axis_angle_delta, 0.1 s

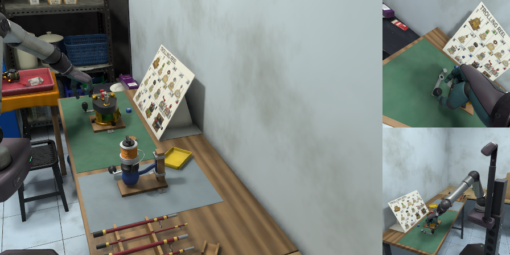R 256 542 82, 0 -1 -100, 94 34 0, 24, tips 15 19 124, 16 74 126, 6 43 74, -10 40 66, -22 39 60. Base. Camera 639 -1053 794, 5 88 -48, 100 -5 3

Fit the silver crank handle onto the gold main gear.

position: -0.1 -0.1 -1.8; rotation: 0.63 0.21 -0.75 0.7; gripper: 2.4; thumb: 0.0 0.0 0.0; index: 0.0 0.0 0.0; middle: 0.0 0.0 0.0; ring: 0.0 0.0 0.0; little: 0.1 0.0 0.0
